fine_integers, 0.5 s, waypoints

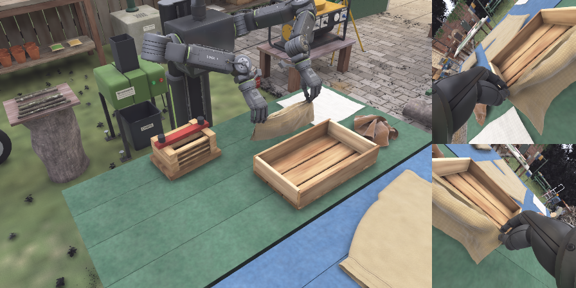R 575 -116 155, -1 0 -100, 100 -7 -1, 0, tips 16 44 100, 20 54 107, 3 42 103, -10 41 102, -23 43 92. L 592 122 155, -1 0 -100, -100 6 1, 0, tips 17 -44 100, 18 -53 106, 4 -40 102, -10 -42 102, -24 -43 92. Base. Camera 1368 -839 858, -67 44 -60, 59 80 -6
57504,-11596,15518,-22942,-21387,88,0,1620,4376,10032,1964,5379,10661,334,4217,10329,-1044,4115,10243,-2345,4271,9212,59180,12204,15490,21443,-22874,-85,0,1708,-4435,10007,1794,-5329,10605,427,-4045,10212,-1043,-4194,10247,-2358,-4274,9153,0,0,0

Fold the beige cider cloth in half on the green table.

57489,-11627,15550,-22935,-21392,72,0,2223,8005,6491,1508,1685,8611,430,3095,9674,-1045,4108,10244,-2324,4330,9209,59156,12156,15546,21440,-22881,-63,0,2236,-7948,6513,1609,-1816,8660,417,-3221,9648,-1044,-4187,10248,-2351,-4270,9153,1,5,0
